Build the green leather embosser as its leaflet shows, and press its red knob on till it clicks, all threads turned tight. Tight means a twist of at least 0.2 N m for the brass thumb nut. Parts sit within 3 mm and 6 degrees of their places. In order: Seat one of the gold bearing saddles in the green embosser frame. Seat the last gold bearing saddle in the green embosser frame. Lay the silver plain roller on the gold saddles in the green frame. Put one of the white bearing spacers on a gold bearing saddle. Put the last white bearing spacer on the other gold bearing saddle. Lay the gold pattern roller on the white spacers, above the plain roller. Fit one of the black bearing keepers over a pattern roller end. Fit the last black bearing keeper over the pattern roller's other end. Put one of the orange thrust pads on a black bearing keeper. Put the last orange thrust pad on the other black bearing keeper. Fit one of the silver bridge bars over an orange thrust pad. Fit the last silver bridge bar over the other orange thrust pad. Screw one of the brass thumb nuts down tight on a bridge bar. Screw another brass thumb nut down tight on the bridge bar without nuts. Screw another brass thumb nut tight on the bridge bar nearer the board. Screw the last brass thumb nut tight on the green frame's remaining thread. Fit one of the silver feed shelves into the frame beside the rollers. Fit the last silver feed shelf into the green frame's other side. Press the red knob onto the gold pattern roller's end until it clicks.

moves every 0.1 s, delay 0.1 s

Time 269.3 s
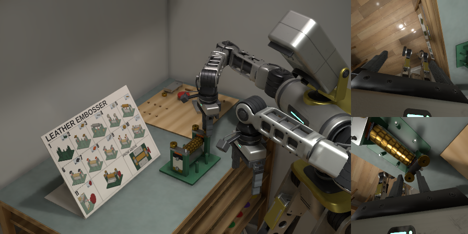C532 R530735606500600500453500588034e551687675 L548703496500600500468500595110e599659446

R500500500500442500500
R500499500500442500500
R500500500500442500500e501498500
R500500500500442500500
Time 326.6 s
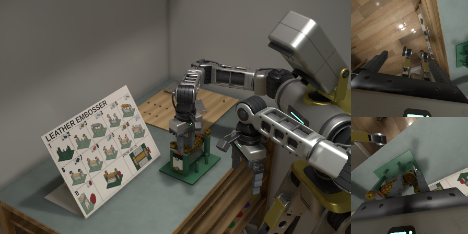C532 R510736578500600500435500424034e526695647 L548703496500600500468500595110e599660446

R500500500500489500466
hold
hold
hold
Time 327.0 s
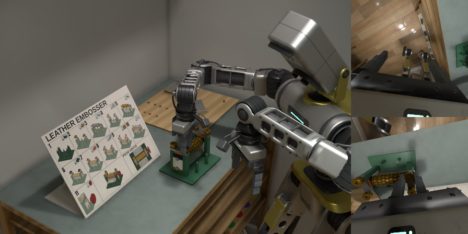C532 R509736578500600500450500413025e526695647 L548703496500600500468500595110e599660446

R500500500500504500500
R500500500500523500500e500497500
R500500500500543500500
R500500500500552500500
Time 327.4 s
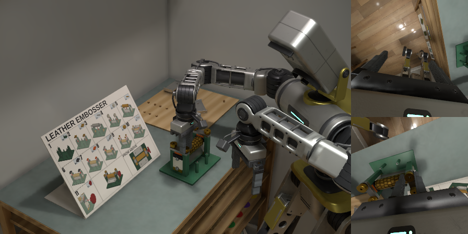C532 R510736578500600500424500435025e526694647 L548703496500600500468500595110e599659446

R500500500500553500500
R500500500500553500500e500499500
R500500500500554500500
R500500500500554500500
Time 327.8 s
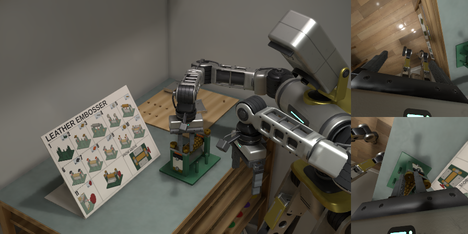C532 R510736578500600500400500510025e526694647 L548703496500600500468500595110e599659446

R500500500500554500500
R500500500500554500500e500496501
R500500500500554500500
R500500500500554500500
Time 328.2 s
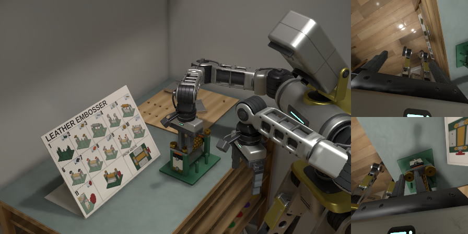C532 R510736578500600500439500579025e526694647 L548703496500600500468500595110e599660446

R499500500500553500500
R499500500500554500500
R500500500500554500500
R500500500500554500500
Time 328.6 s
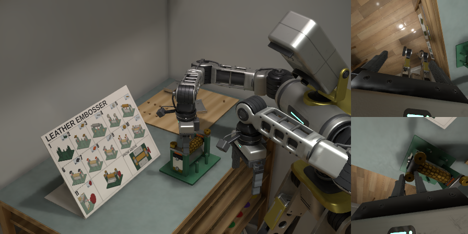C532 R509736578500600500515500599025e526694647 L548703496500600500468500595110e599660446

R500500500500555500500e500497500
R500500500500555500500
R500499500500555500500
R500500500500555500500
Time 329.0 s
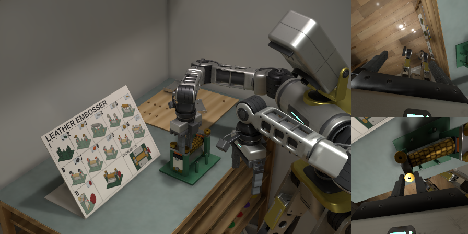C532 R509736578500600500582500557025e526694647 L548703496500600500468500595110e599660446

R500500500500551500500
R500500500500532500500
R500500500500512500500
hold
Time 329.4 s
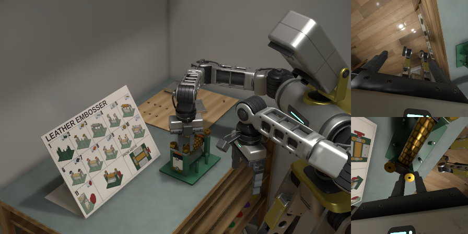C532 R510736578500600500599500512025e526694647 L548703496500600500468500595110e599660446

hold
R500500500500501500510
hold
hold
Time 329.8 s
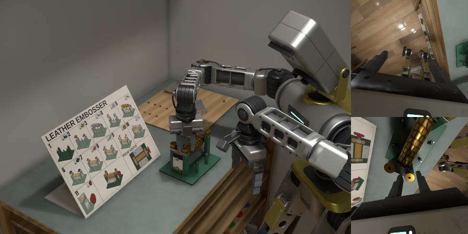C532 R510736578500600500599500511035e526694647 L548703496500600500468500595110e599660446

hold
R500498500
R500491500
R500483503500498500540
R502479516500495500540
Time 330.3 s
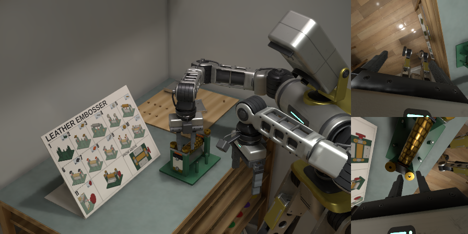C532 R510732578500600500599500513046e526693647 L548703496500600500468500595110e599660446

R505480532500491500540
R509490550500485500535e528493542
R511500562500480500500e542496552
R511506567500476500500
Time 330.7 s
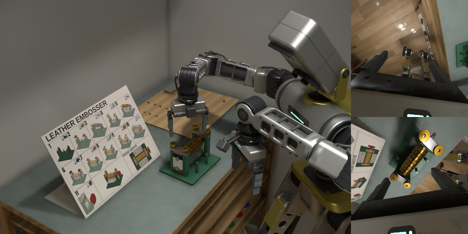C532 R513727598500600500594500533110e538690664 L548703496500600500468500595110e599660446

R511508567500474499500
R511509567501472499500
R511509567501470500500
R511509567500469500500
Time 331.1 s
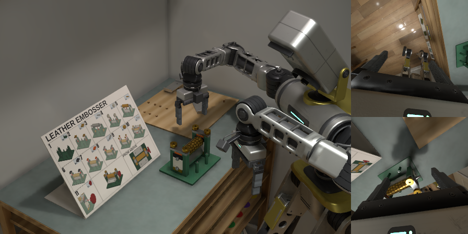C532 R517731628500600500572500569110e564689682 L548703496500600500468500595110e599660446

R512509567500469500500
R511509567501469500500e553495511
R511509567501469500500
R511509567501470500500
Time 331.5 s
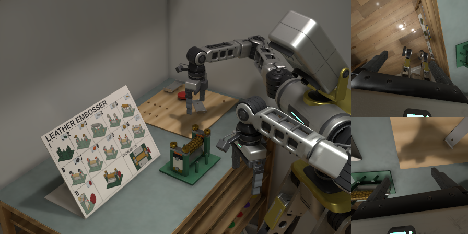C532 R522735658500600499534501594110e588685687 L548703496500600500468500595110e599660446

R511509567501471500500
R511509567500473500500
R511511565500476500500e516501499
R510517559501481500500
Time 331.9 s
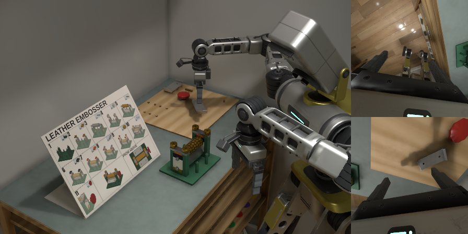C532 R527739687500600499494501600110e599684687 L548703496500600500468500595110e599660446

R508521549501486500500
R504522531501491500500
R501520514
R499515504
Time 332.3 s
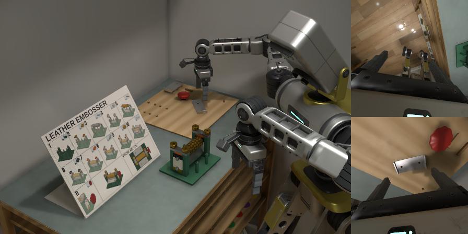C532 R529748702500600499480501598110e599685687 L548703496500600500468500595110e599660446

R499509500
hold
hold
hold
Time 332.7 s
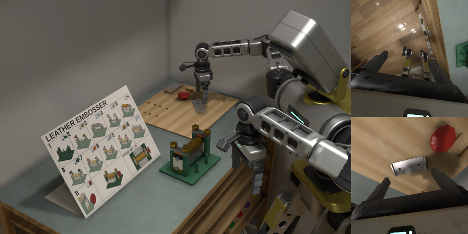C532 R529751702500600500480500598110e599685687 L548703496500600500468500595110e599660446

hold
R500501500
hold
R500500500
hold
R500502500
R500512500500499500500
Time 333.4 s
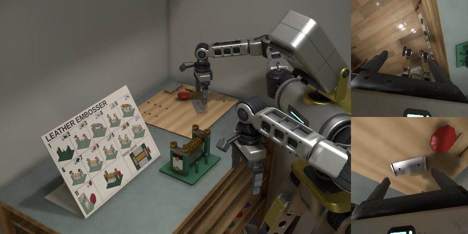C532 R529751702500600500480500598110e599685687 L548703496500600500468500595110e599660446

R500522500
R500523500
R500518500
R500512500
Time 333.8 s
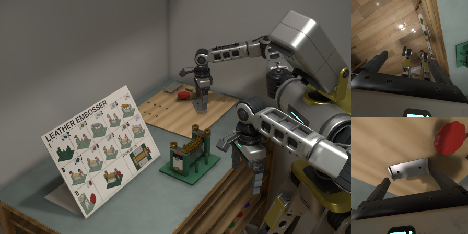C532 R529759702500600500480500598110e597685687 L548703496500600500468500595110e599660446

R500507500
R500503500
R500501500500500500460
R500500500500500500460
